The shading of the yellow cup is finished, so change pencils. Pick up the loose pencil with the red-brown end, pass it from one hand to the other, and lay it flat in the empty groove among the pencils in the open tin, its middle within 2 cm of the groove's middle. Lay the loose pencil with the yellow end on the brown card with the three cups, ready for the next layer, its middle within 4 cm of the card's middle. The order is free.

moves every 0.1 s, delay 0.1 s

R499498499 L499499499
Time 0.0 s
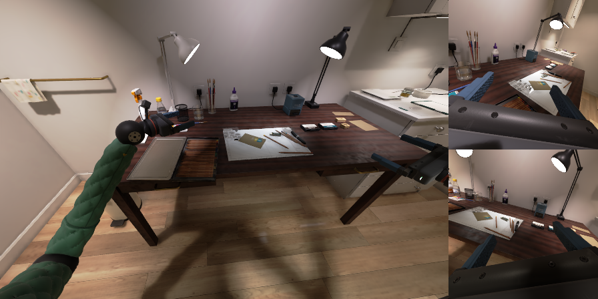C538 R636576349467507594585459533110e630668220 L457573398573507568568504427110e359650284

R497499501499499499500 L502499499500501501500
R495501503498498498491 L505500499499502502492
R491505508495495497500 L513501499498503504500
R486508514492493495492 L521504499497505507492
R482511518490491493500 L528505500496508510500
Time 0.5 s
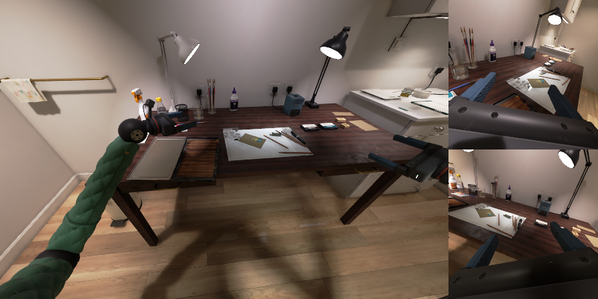C538 R634578352463513592582459539093e634666220 L462574398575512565565506424095e359649287

R479513521489489492491 L533507500495510512492
R478513522488488492500 L536507500495510513500
R478513522487488492492 L536507499494510513492
R478513521487488491500 L536506499494510513500
R479512520488489491491 L534506499495510512492
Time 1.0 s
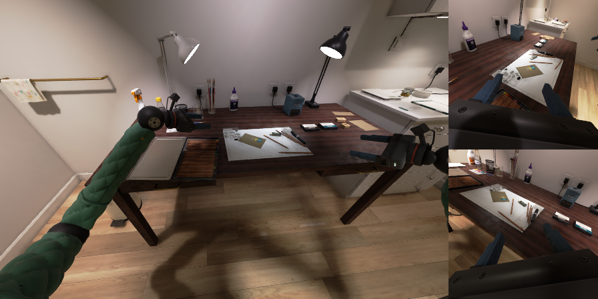C538 R623586364449538577566459564076e652651227 L480578398580535550549511414078e362638303

R479512520488489491500 L535506499495510512500
R479512521488488492492 L534506499495510513492
R479512521487488492500 L535506499494510513500
R480512520487488492492 L534506499494510513492
R480512520488488491500 L535506498494510513500
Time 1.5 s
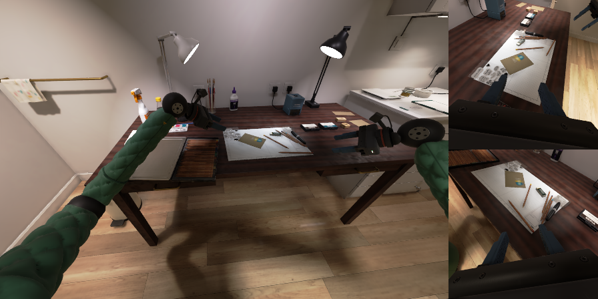C538 R612594375443562554544468584051e670629241 L499583398576557531530511405055e371626321

R480512520488488492491 L534506498495510513493e533479532
R483510517489490493500 L529505499496509511500
R487506513492492494500 L522503499497507509500
R489504510494494495500e508464526 L516501499497505507500
R500497497501501500500e499504499 L498499499500500500500
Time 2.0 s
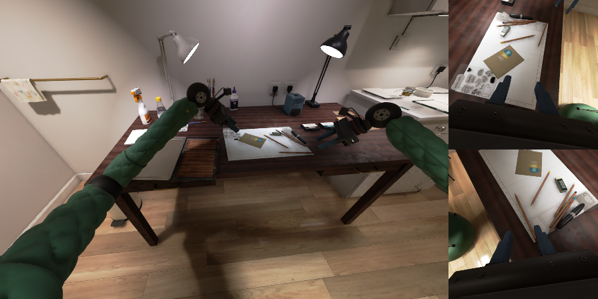C538 R603600384444577529524481595042e681602258 L512585397568571516515509401047e384615334

R506495493 L501502500
R504499494 L501502500
hold
hold
hold
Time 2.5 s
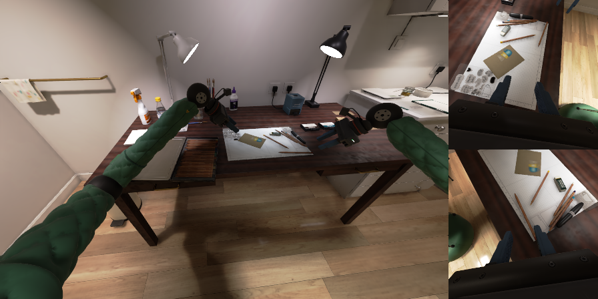C538 R604600384444576532526480594042e681603258 L512586397568572516515508401047e384616334

R499498498 L499498499
hold
R499499499e498499501 Le503499499
Re498497500 Le502497497
Re498495500 L499499498e501496497
Re498496500 Le501496496
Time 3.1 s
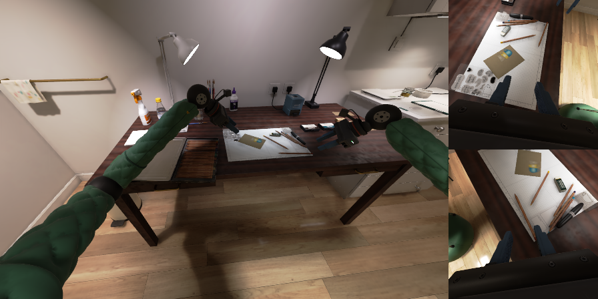C538 R604601383444576532526480594042e680604257 L512588397568572516515508401047e384617334

Re497494500 Le502495496
Re497493499 Le502494495
Re497492498 Le501494495
Re496492498 Le501492494
Re496491498 Le501491494
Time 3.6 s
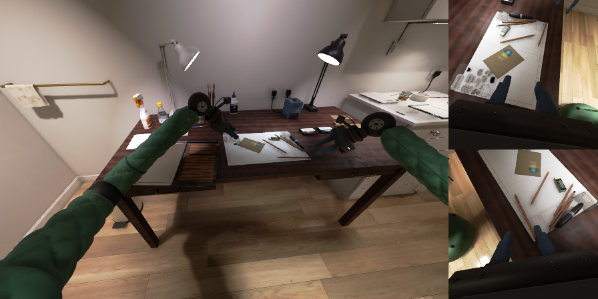C538 R604609383444576532526480594042e679608255 L512595397568572516514508401047e383621331

Re496490498 Le501491493
Re496489498 Le501491493
Re495490498 Le501490493
Re495489498 Le501489493
Re495489498 Le502489493
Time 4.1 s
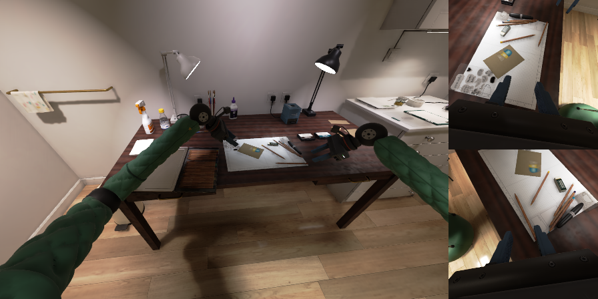C538 R604619383444576532526480594042e677613252 L512606397568572516515508401047e382626327

Re495489499 Le502489493
Re495488499 Le502489493
Re495488499 Le502489493
Re495488499 Le502488494
Re495489499 Le502488494
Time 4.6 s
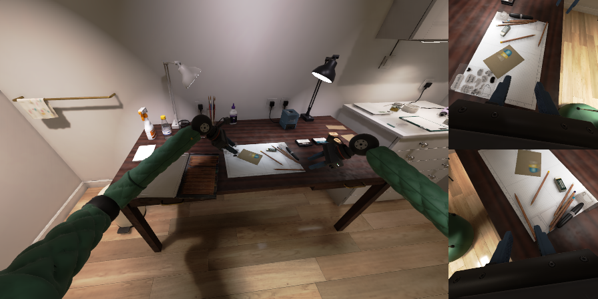C538 R604631383444576532526480594042e675618249 L512618397568572516515508401047e381632322

Re495489500 Le502488494
Re494489500 Le503488494
Re494489500 Le503488494
Re494489500 Le503487494
Re495491501 L499498499e503489495
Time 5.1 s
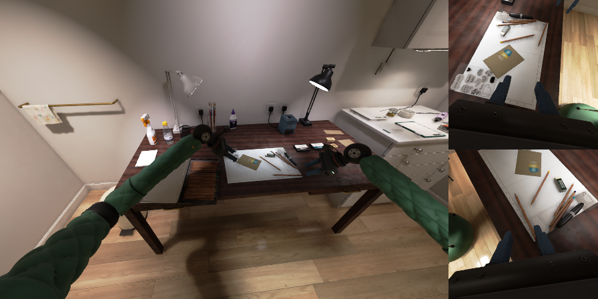C538 R604642383444576532526480594042e673622247 L512629397568572516514508401047e381637318

Re495493502 Le504491497
Re496495502 Le504493498
Re496495503 Le504494499
hold
R499497499e497498504 L499497499e503496500
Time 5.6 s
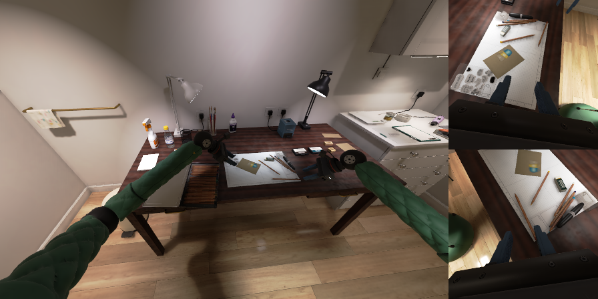C538 R604650383444576532526480594042e672625246 L512637397568572516514508401047e381640315

Re497499504 Le503496501
hold
hold
hold
hold
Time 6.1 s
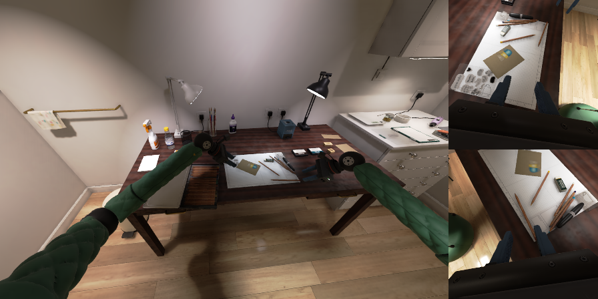C538 R604652383444576532526480594042e671626245 L512639397568572516515508401047e381640314

R498498500499499500500 L503498499500501501500
R495500503497498498495 L507499499499502503495
R491503508495495496500 L514500499498504505500
R488506512492492495490 L520501499497506507491
R485507515490491494500 L525502499496508509500
R484507516490491493497 L525501499496508510497
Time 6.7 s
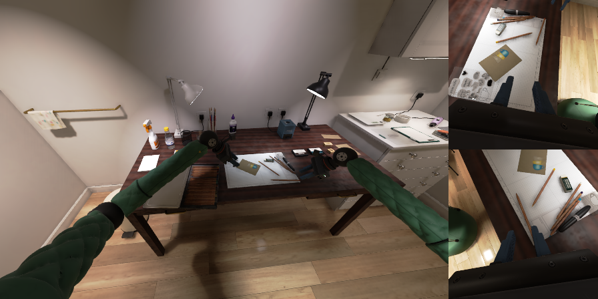C538 R601654387445581522519486597032e671624255 L518640397564577510509506401038e386637320

R486505513492492494500 L521501498496507509500
R489503509494493495500 L517500498497505507500
R493500505496495497500 L511498498498503504500
R495499503497497498500 L506498498499502502500
R497499501 L502498499500501501500
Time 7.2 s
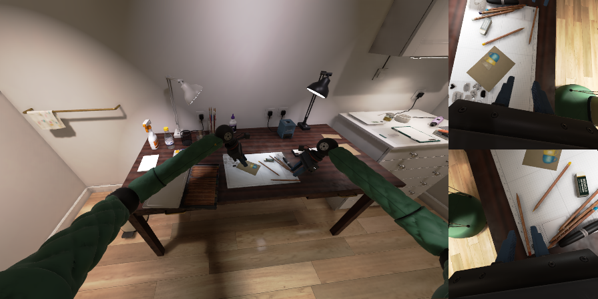C538 R595658393451587503505499600029e665625273 L528641396553585499497500400035e398630330

hold
hold
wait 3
R499497498 L499497498
R499496497
hold
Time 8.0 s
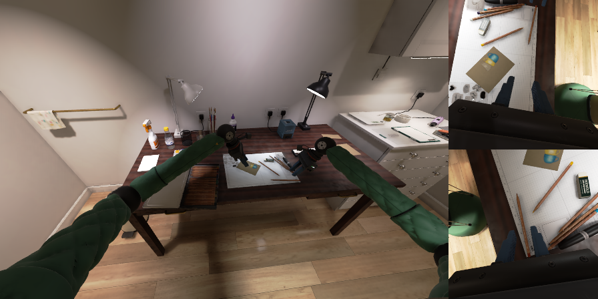C538 R595658393452588501504500600029e664626275 L529641396552585498496500400035e399629331

hold
hold
R500505499
R500512499
R501520498
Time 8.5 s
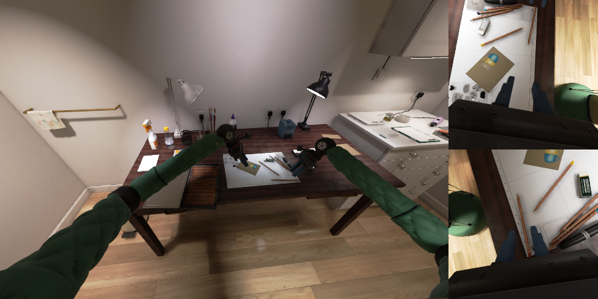C538 R595659393452588501504500600029e664626274 L529641396552585498496500400035e399629331

R501522497
R501521497
R500516499
R499512499
R499509499
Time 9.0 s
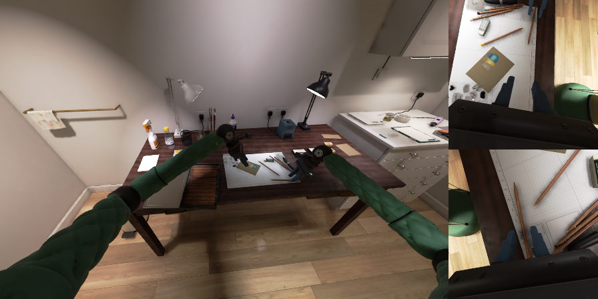C538 R595670393452588501504500600029e663629272 L529640396552585498496500400035e399629331

R500504499
hold
hold
hold
R499498499501500500471
hold
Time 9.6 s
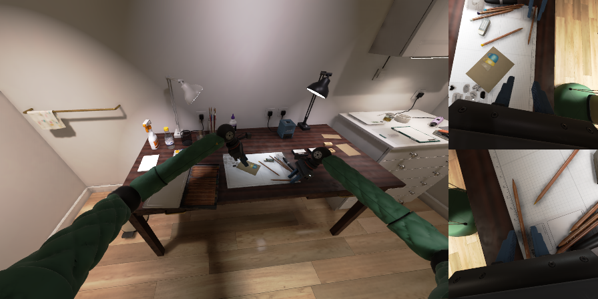C538 R595672393452588502504500600029e662630272 L529640396552585498496500400035e399629331

hold
hold
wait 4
R499492499
R498484499
R490472499 L499498498
